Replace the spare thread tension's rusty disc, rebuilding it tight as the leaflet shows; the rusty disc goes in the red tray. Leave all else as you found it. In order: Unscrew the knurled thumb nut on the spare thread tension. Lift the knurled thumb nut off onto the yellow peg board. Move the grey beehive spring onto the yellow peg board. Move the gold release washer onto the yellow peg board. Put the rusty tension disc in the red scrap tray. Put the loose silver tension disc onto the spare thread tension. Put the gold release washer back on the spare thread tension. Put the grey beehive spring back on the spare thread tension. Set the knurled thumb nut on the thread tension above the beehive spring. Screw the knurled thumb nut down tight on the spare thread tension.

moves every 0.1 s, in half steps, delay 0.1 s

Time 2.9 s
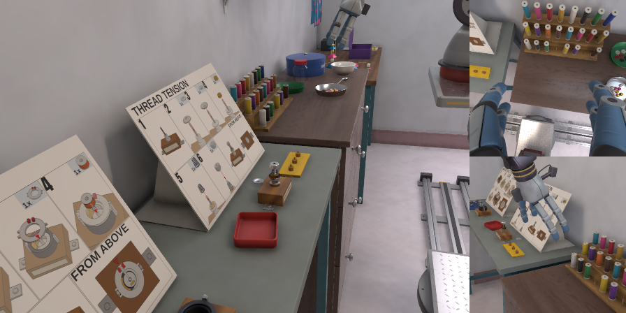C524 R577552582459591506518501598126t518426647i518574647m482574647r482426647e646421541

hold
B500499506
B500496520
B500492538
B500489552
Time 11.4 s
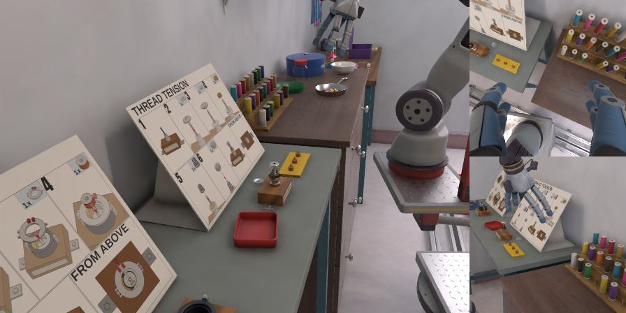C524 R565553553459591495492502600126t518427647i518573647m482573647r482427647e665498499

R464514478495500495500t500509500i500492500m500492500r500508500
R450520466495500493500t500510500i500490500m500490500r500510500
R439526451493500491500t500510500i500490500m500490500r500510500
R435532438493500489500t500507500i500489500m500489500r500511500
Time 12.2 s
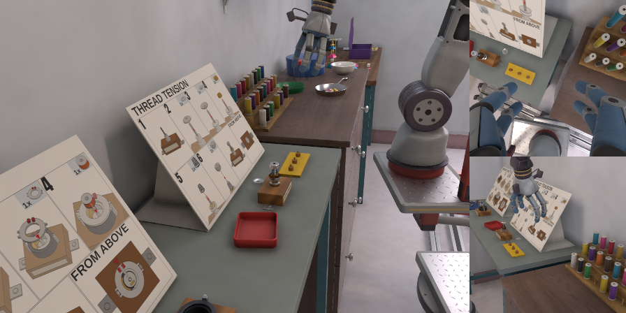C524 R543564529471595489493510599086t518446647i518549647m482549647r482451647e652491523

R460534413497500494500t500508500i500489491m500489491r500511491
R466532409497500494500t500508499i500489487m500489487r500511487
R473532406498498496500t500509495i500490487m500490487r500510487
R479532405498498496500t500509492i500490492m500490492r500510492
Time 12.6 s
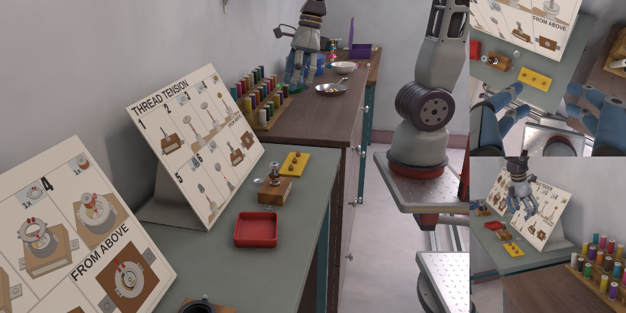C524 R535571510476596488493511599061t518456645i518533634m482533634r482467634e641489527

R485532404498498496500t500509489i500490496m500490496r500510496
R489534404498498496500t500509488i500494499m500494499r500506499
R493532409500498496500t500510492i500495500m500495500r500505500
R490530414503498494500t500508496i500495500m500495500r500505500
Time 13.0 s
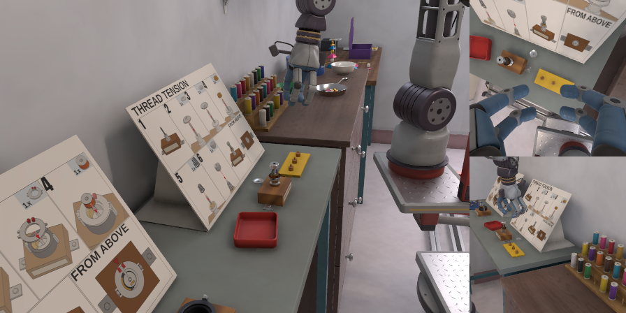C524 R532578489479597488492510599039t518469632i518524631m482524631r482476631e630488526

R480530415505498491500t500507499
R466534413508498485500t500506500
R458534410508500483500t500506500
R458534414508500483500t500504498i500496498m500496498r500504498
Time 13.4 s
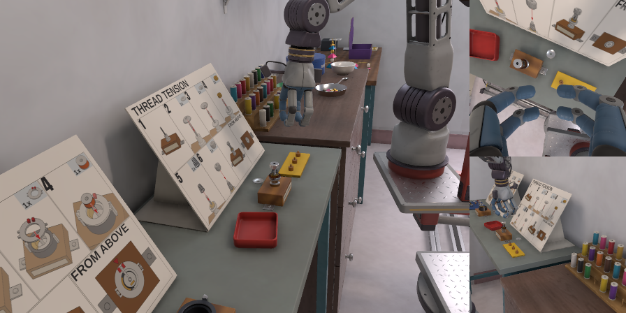C524 R526585471489599494492505600027t518477631i518521631m482520631r482480631e611490516

R465530425508500485500t500500499i500499500m500499500r500499500
R471524438508500487500t500500499i500499500m500499500r500501500
R479516457505500491500t500501501i500502501m500502501r500498501
R487510474t500501501
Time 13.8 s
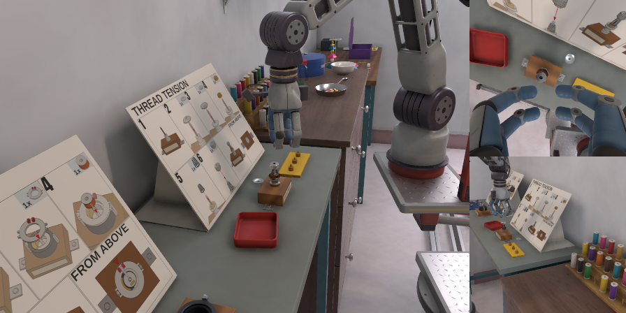C524 R520590457499600500492500600024t518479630i518519630m482519630r482480630e595496505

R495504489
R498500496
hold
R500500500
hold
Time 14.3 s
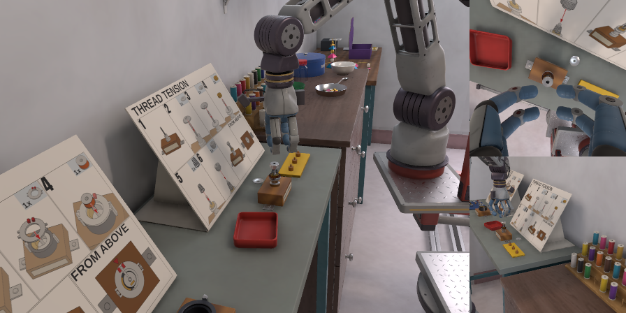C524 R519590456499600500492500600025t518479631i518520631m482520631r482479631e594497504

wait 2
R500508500500500498500
R502518500
R502528500
R502532500
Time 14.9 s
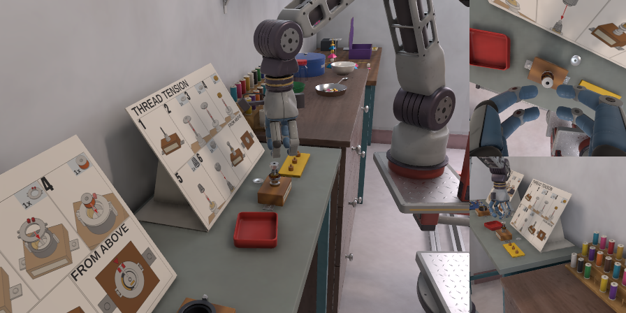C524 R520594456500600500492500600025t518479631i518520631m482520631r482479631e593497503

R502532500
R500528500
R500522500
R500518500
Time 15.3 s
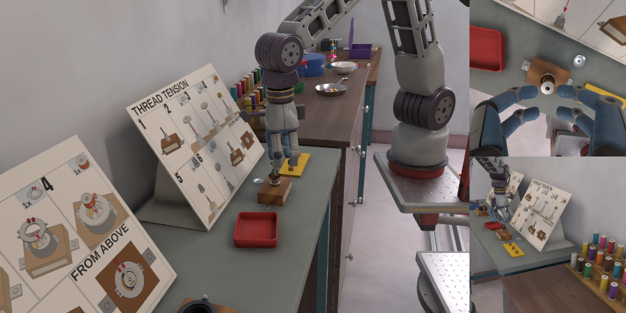C524 R520600456500600500492500600025t518479631i518520631m482520631r482479631e591498502

R500510500
R500504500
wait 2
Rt500504500i500497500m500497500r500503500
Rt500506500i500495500m500495500r500505500
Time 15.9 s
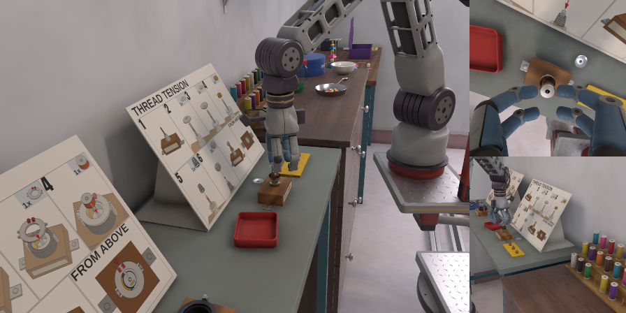C524 R520601456500600500492500600025t518479631i518520631m482520631r482479631e591498502

Ri500495500m500495500r500505500
Rt500499500i500499500m500495500r500505500
Ri500500499m500495500r500505500
Rm500495500r500505500
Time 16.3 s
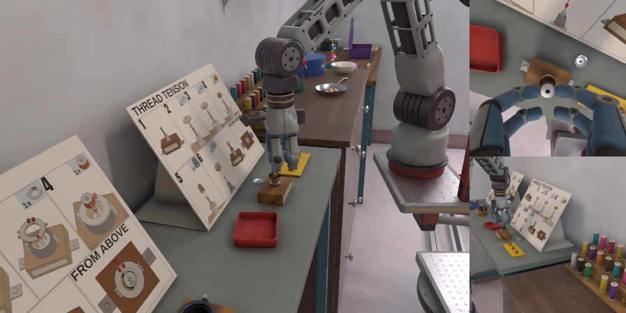C524 R520601456500600500492500600020t518482631i518518631m482515631r482485631e591498502

Rt500503498i500495498m500497498r500503498
Rt500509495i500486493m500490493r500510493
Rt500514492i500479488m500484488r500516488
Rt500514492i500478487m500484489r500516489
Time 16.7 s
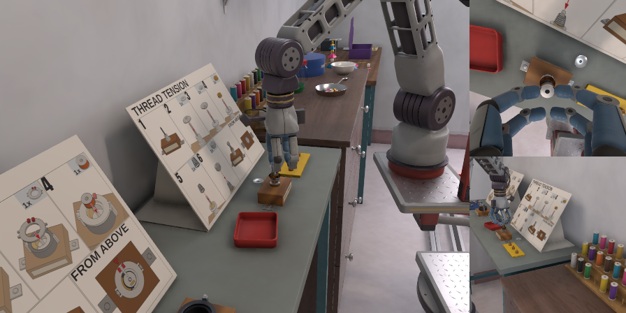C524 R520601456500600500492500600016t518483630i518516630m482507627r482493627e591498502

Rt500515492i500477486m500486492r500514492
hold
R500500500500498500500
R500500502500490500500r500515491
R500500504500478500500
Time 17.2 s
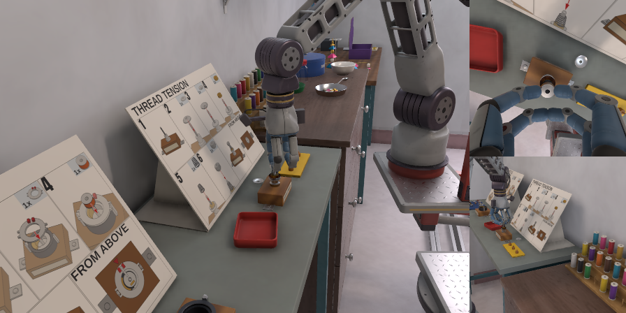C524 R520601456500600500489500599016t518484630i518516630m482506627r482494627e591498502

R499500506500464500500
R497500506500446500500
R495500509500422500500
R491500511500402500500
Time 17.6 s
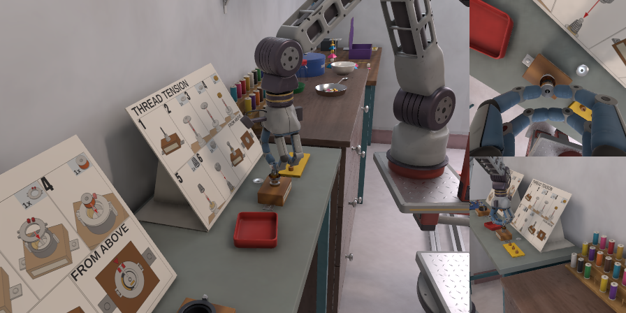C524 R519601458500600500451500587015t519484630i518516630m482506628r482494628e591498502

R489502511500392500500
R487502509498390500500
R485502506498390500500
R484502502500390500500
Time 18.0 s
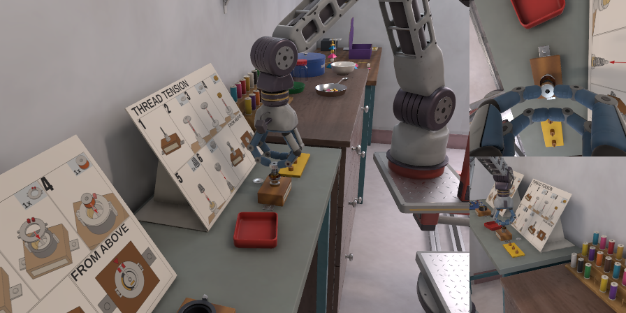C524 R516601460500600499403500525015t518484630i518516630m482506628r482494628e590499503

R484502498500390500500
R484502496500390500500
R485502492500390500500
R487502488500390500500
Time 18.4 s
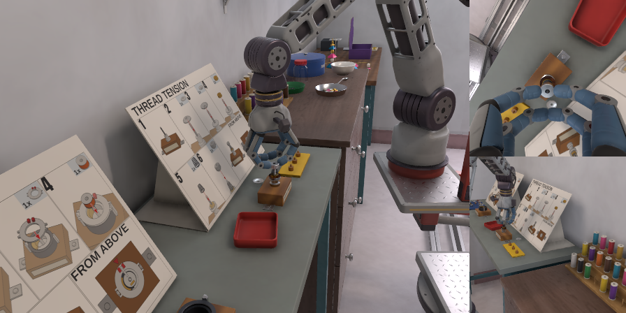C524 R513601459500600500415500447015t518484630i518516630m482506628r482494628e587500502

R490502487500390500500
R492502485500390500500
R496502483500390500500
R498502482500390500500
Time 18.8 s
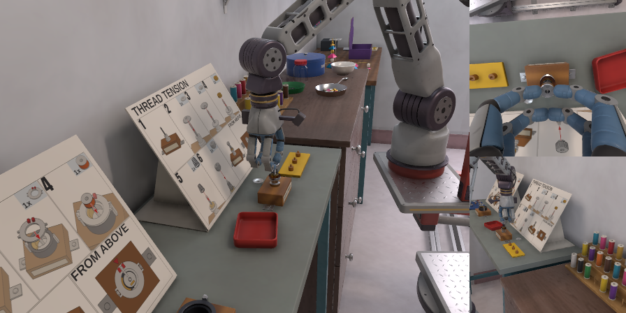C524 R511601456500600500481500402015t518484630i518516630m482506628r482494628e585501500

R502502482500390500500
R506502483500390500500
R508502485500390500500
R512502485498390500500
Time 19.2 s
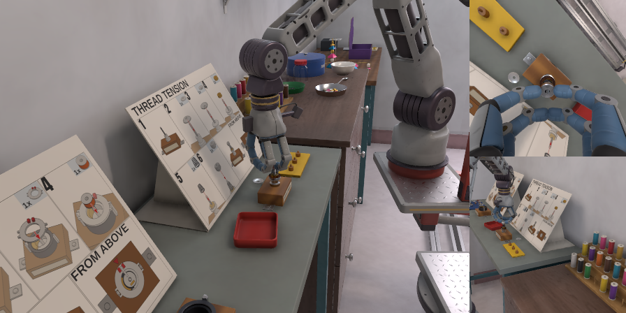C524 R512601453500600500559500420015t518484630i518516630m482506628r482494628e585502499

R513502490498390500500
R515502492500390500500
R517502496500390500500
R516502498500394500500
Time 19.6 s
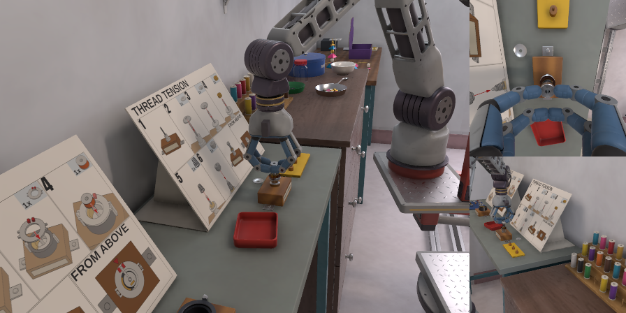C524 R515601451500600500599500489015t518484630i518516630m482506628r482494628e587501498

R514502500500416500500
R510502501500444500500
R504502500498472500500
R502502500
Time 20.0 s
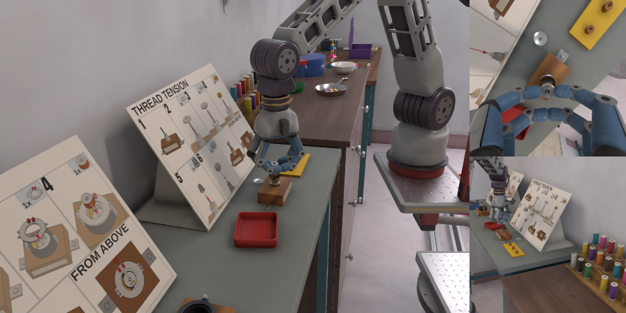C524 R517601451500600500594500534015t518484630i518516630m482506628r482494628e588500499

hold
R500502500500500498500
hold
hold
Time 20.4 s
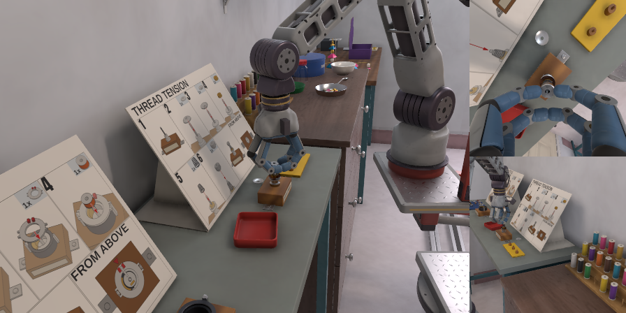C524 R517601451500600500594500535015t518484630i518516630m482506628r482494628e588500499

R500502500500502500500t500511494i500481489m500488492r500511492
R500502500500504500500t500504498i500493497m500496498r500504498
R500502498500508500500t500499500i500500501m500500501r500500501
R498502498500514500500i500501500m500501500r500499500
R496502500500528500500t500499500
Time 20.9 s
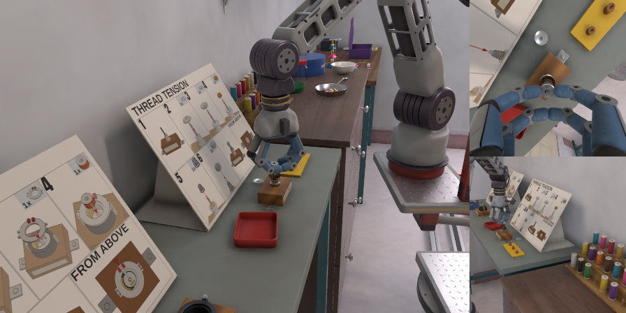C524 R517601451500600500595500531018t518483630i518517631m482507628r482494628e588501499

R492502499500548500500i500501499m500501499r500499499
R488502501500578500500t500497500i500503500m500503500r500497500
R484502502500602500500t500495500i500505500m500508501r500492501
R483500506500614500500i500504500m500510502r500490502
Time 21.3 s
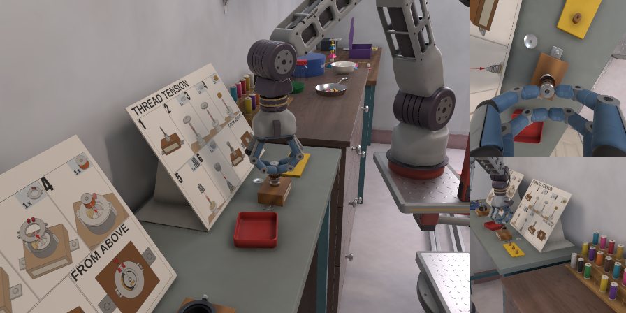C524 R515601451500600500599500486022t518481631i518519631m482509628r482491628e586501498

R485500508502616500500t500499500i500501500m500508502
R487500510502616500500t500503500i500498500r500495502
R488502513500616500500i500497500m500503501r500497501
R494500517500618500500
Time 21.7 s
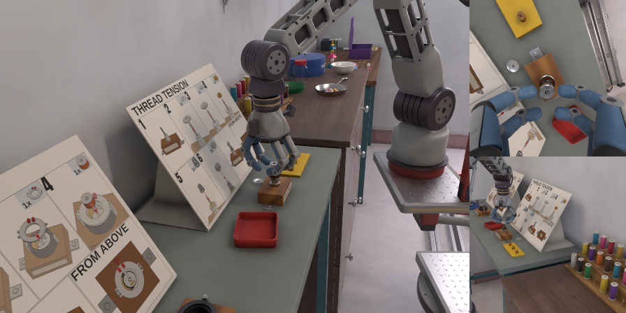C524 R512601453500600500554500416025t518479631i518521631m482518630r482482630e585502499

R498500518500618500500
R500500518502616500500
R504502517502616500500
R508500515500616500500
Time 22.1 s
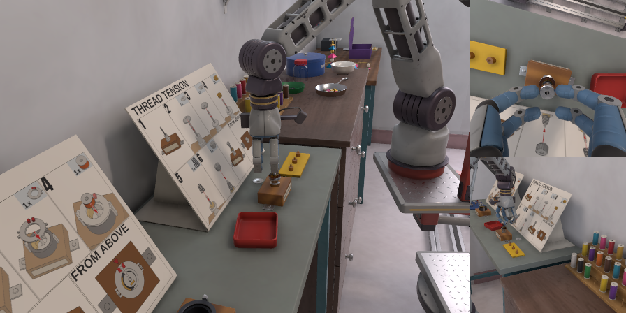C524 R511602457500600500470500405022t518481631i518519631m482519630r482481630e585501500

R510500513500616500500
R513500512500616500500
R515500508502618500500
R518500504502618500500
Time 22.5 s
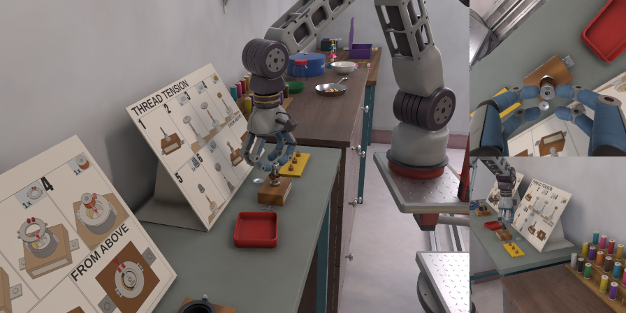C524 R514602459500600500408500461022t518481631i518519631m482519630r482481630e588500502

R518502500500616500500
R517500496500616500500
R517500494500616500500
R515500490502616500500
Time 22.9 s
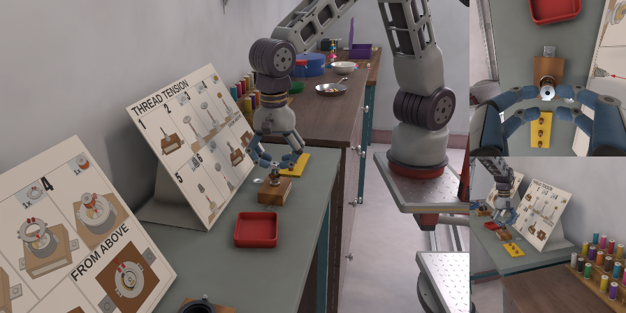C524 R517602459500600500411500546022t518481631i518519631m482519630r482481630e590499503

R512500487502616500500
R508502485500618500500
R504502482500618500500
R500502482500616500500
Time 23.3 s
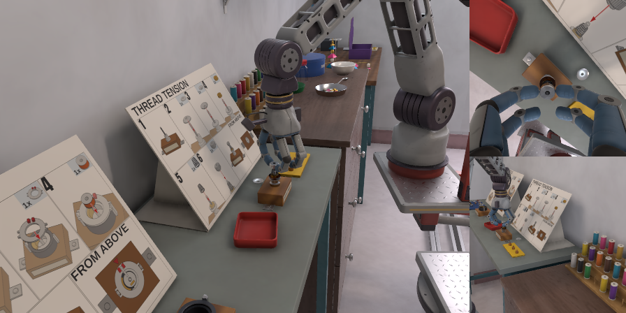C524 R520602457500600500478500598022t518481631i518519631m482519630r482481630e590499502

R498500482500610500500
R497500488500582500500
R499502494502550500500
R498500498502524500500
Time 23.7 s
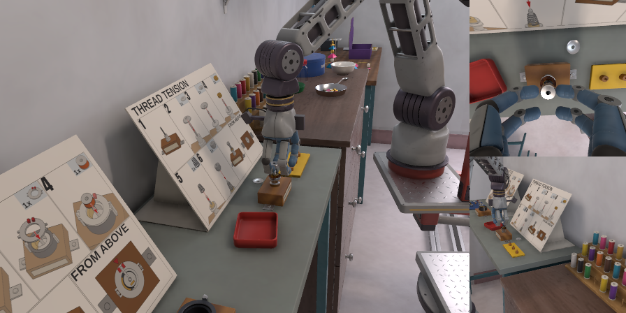C524 R519602453500600500545500589022t518481631i518519631m482519630r482481631e590499500

R498500498500510500500
R500500500
hold
hold
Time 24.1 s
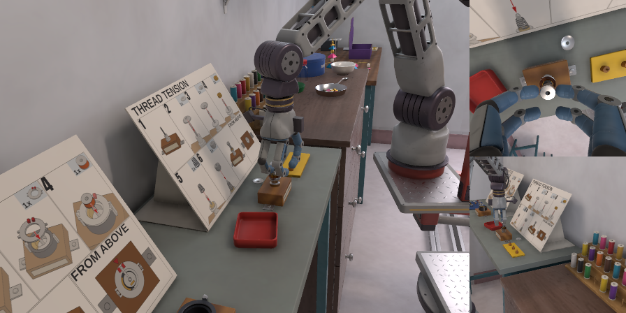C524 R519602453500600500552500585022t518481631i518519631m482519630r482481631e590499500

hold
R500500500500498500500t500504500i500496500m500497500r500503500
R500500500500494500500t500505500i500495500m500495500r500505500
R502500502500484500500i500495500
R502500504500468500500t500499500i500498499m500499500r500501500
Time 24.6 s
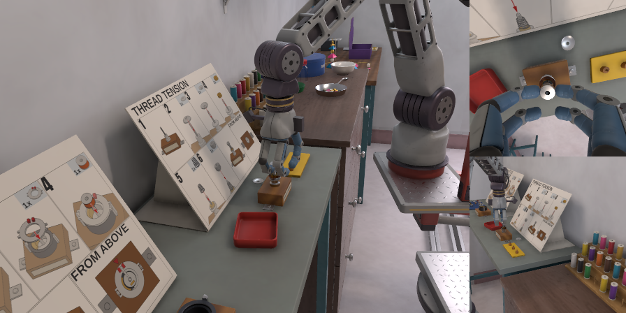C524 R519602453500600500549500587018t518483631i518518632m482516630r482484631e590499500

R503500510500432500500t500502498i500493496m500497498r500503498
R502500516500400500500t500506496i500489493m500493495r500508495
R500500518498386500500t500508495i500486492m500490494r500510494
R496498518498382500500i500488493
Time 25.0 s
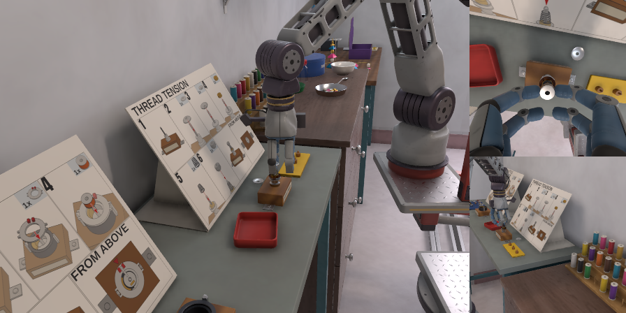C524 R520602456500600500495500600017t518483630i518516630m482511627r482490627e591499502

R492498515500380500500t500509496i500486494m500494498r500505498
R488498513500380500500m500497500
R487498511500382500500
R483498508498382500500
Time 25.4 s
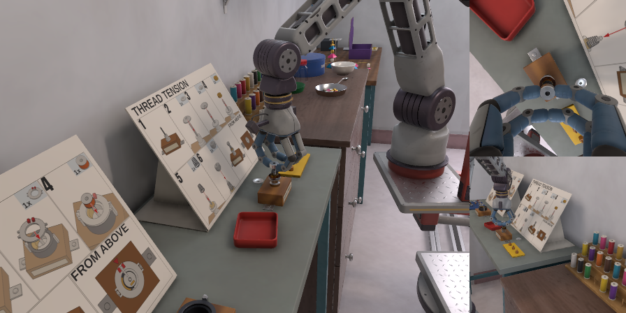C524 R518602459500600500419500559016t518484631i518516631m482506626r482493626e590499503

R481500504498382500500t500507496i500488494m500499500r500501500
R482500500500382500500t500506497i500490495m500501501r500499501
R482500496500382500500t500505497i500492496m500502501r500498501
R485500492500382500500t500504498i500493497m500503502r500497502
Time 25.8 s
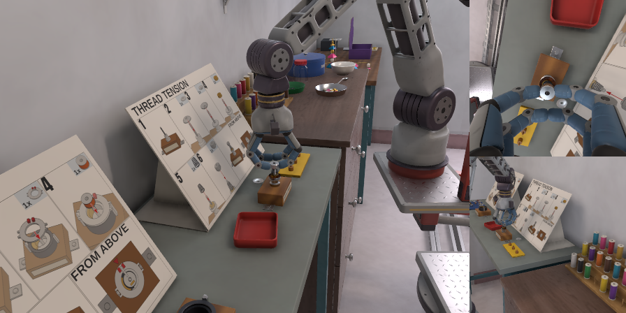C524 R514602460500600500403500476016t518484631i518516631m482507627r482493627e587500502

R487500488500382500500i500494497m500503502
R489500487500380500500
R492500483498380500500i500493497m500501500
R496500481498382500500
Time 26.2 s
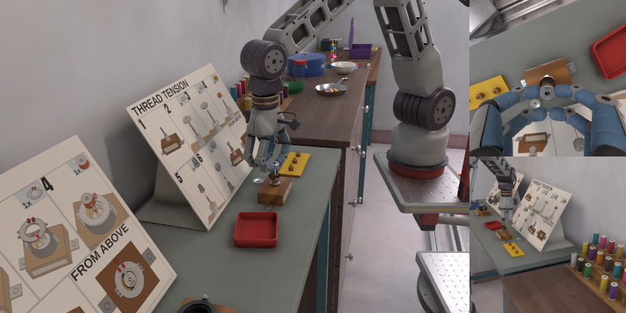C524 R511602457500600500458500409017t518483631i518517631m482510629r482490628e585501500

R500500482500382500500i500492496
R504500482500382500500t500506497i500491496m500499499r500501499
R508500483500382500500m500498499r500502499
R510500485500382500500t500507496i500490495r500503498
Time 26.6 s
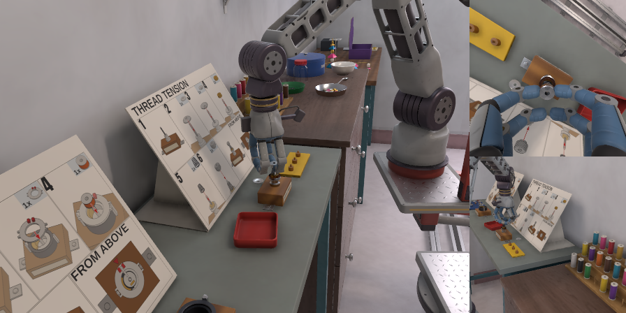C524 R511602454500600500543500410016t518483631i518516631m482510628r482491628e584502499

R514500488500382500500m500497499
R517498492498382500500m500498499
R519498494498382500500t500506497
R518500498500386500500m500501500r500500501
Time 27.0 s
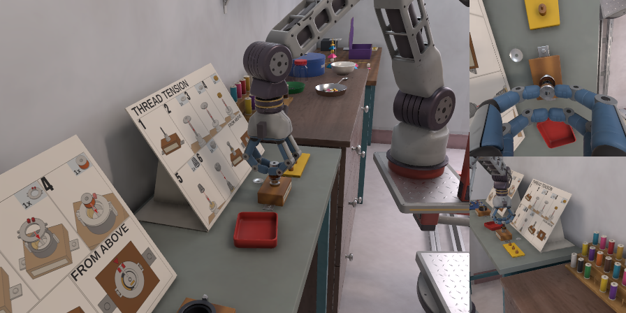C524 R514602451500600500597500475016t518483631i518516631m482508627r482493627e586501498

R514498502500412500500i500491496r500499501
R508498501500442500500i500492496
R504500500500470500500t500506497
Rt500505497i500492496r500499500
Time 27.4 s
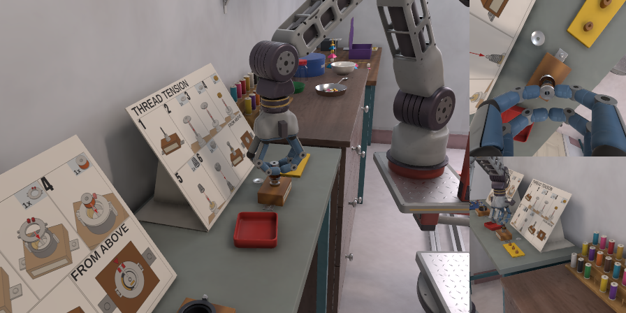C524 R517602451500600500595500532016t518484631i518516631m482508627r482492627e588501499

Rt500505498m500501501
hold
Rt500504498i500494497
R500500500500504500500t500501499i500498499m500500499
R498500500500510500500t500499500i500501500
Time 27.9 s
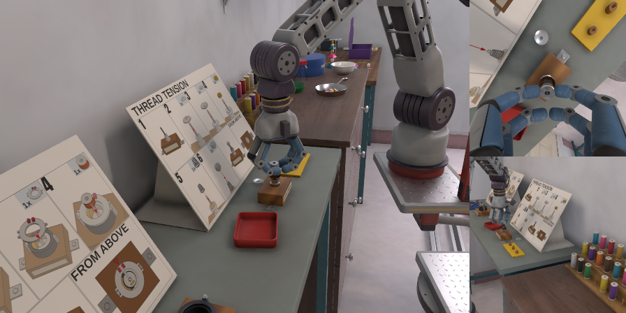C524 R517602451500600500594500533017t518483631i518516631m482509628r482491628e588501499

R496500500500524500500r500499500
R494500499500544500500t500499500m500501500
R488500501500574500500i500501499m500502500r500498500
R484500502500602500500t500497499i500503499m500504500r500496500
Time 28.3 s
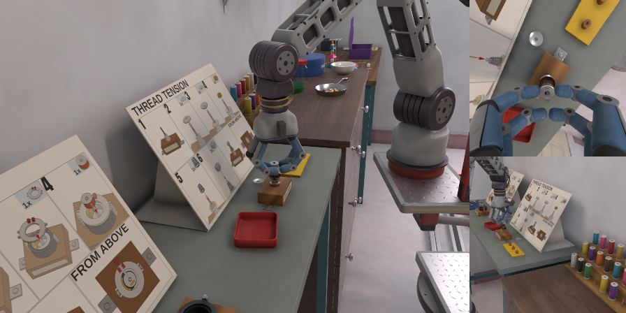C524 R516602451500600500600500509020t518481631i518518632m482509627r482491628e587501498

R483500504500614500500t500496499i500504499m500504500
R485500508502618500500t500497500i500503501m500504501r500497501
R487500510502618500500t500501500i500500501m500505502r500495502
R488500513500618500500i500498500m500505503r500495502
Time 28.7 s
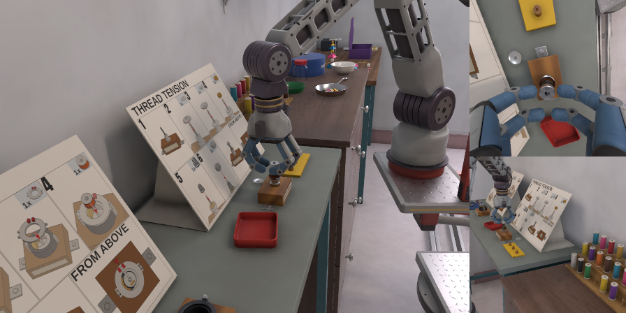C524 R512602452500600500572500431027t518478630i518521631m482514627r482487628e585502498

R492500515500618500500r500495502
R496502518500616500500t500501500m500503501
R500500518500616500500m500502501
R504500519500618500500
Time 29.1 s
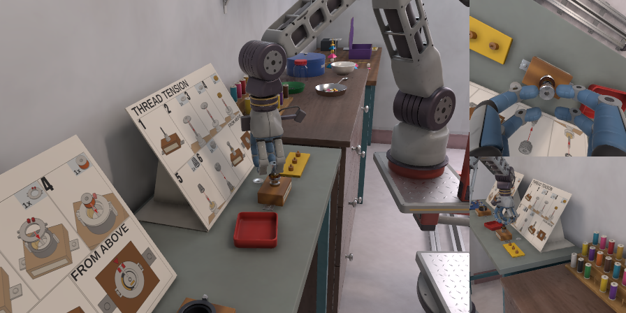C524 R511602456500600500494500400023t518480630i518519631m482518630r482482630e585502500

R508500515502618500500
R510500513502618500500
R515498512500618500500
R515498510500616500500
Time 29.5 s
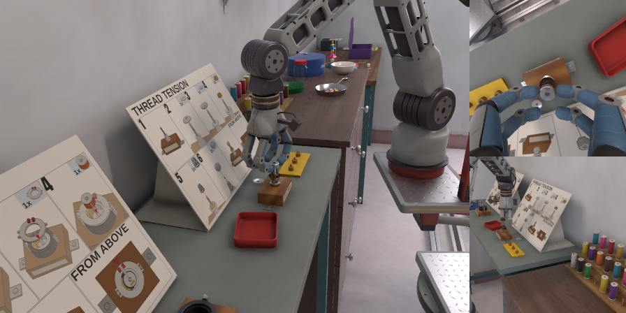C524 R513602459500600500419500441023t518480630i518519631m482519630r482481630e587500502

R518500504500616500500
R518500500500618500500
R517500496500618500500
R515502494502618500500
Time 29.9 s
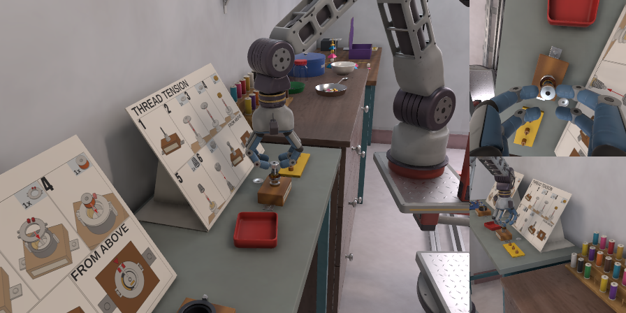C524 R516602460500600500403500525023t518480630i518519631m482519630r482481630e590499503

R515500490502618500500
R514498488500618500500
R508500485500616500500
R504500482500616500500
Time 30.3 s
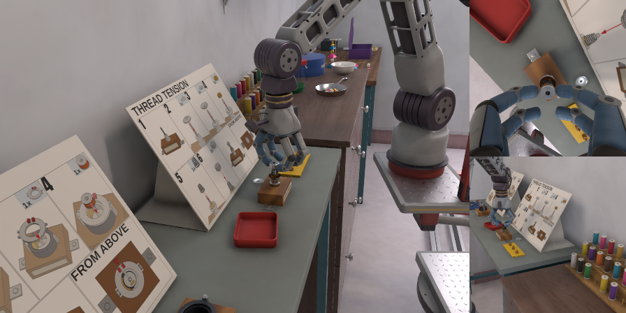C524 R519602458500600500457500590023t518480630i518519631m482519631r482481630e591498502

R502500482500618500500
R498500482500612500500
R497500488500582500500
R497500494500550500500
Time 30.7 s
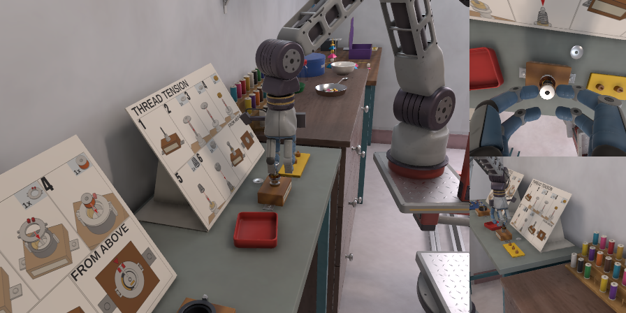C524 R519602454500600500537500593023t518480630i518519631m482519631r482481630e590499500

R498500498500524500500
R500502498500510500500
R500500500
hold
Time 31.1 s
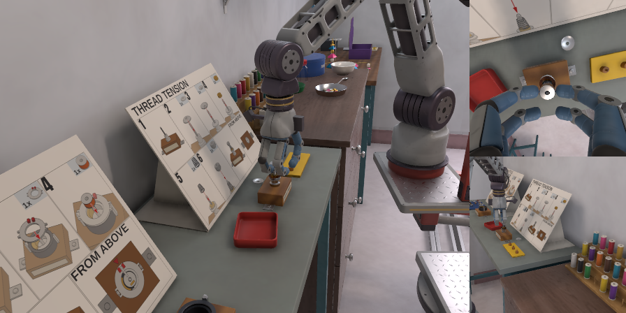C524 R519602453500600500552500585023t518480630i518519631m482519631r482481630e590499500

hold
hold
R500500500500498500500t500504500i500496500m500497500r500503500
R500500500500494500500t500506500i500495500m500495500r500505500
R502500502500484500500i500495500
